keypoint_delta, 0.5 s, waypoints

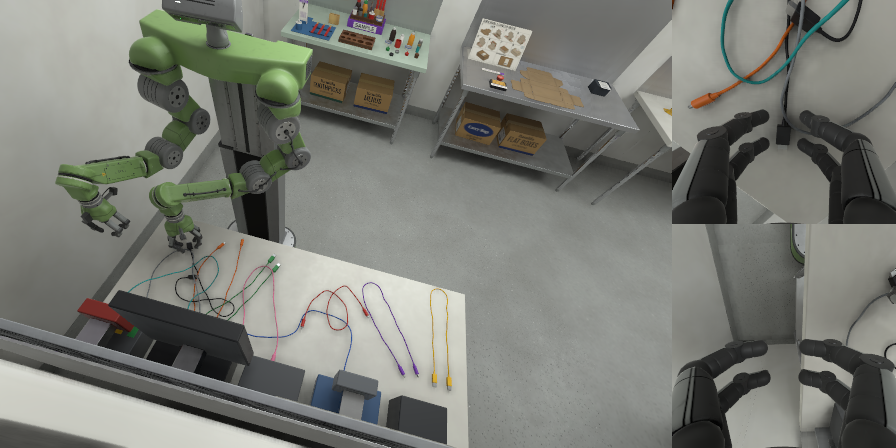R -659 994 607, -1 100 -5, 97 0 -24, 30, tips 18 -23 131, 18 23 130, -18 23 130, -18 -23 130. L -427 1084 619, 8 99 -14, -88 0 -47, 33, tips 19 25 147, 18 -25 147, -18 -25 147, -18 24 147. Base. Camera 1124, 11 81 58, 99 -14 0

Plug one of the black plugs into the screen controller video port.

R500500500t500500499i500500500m500500500r500500500 L495522513502495480513496479t500500500i500499500m500500500r500501500 B500500500
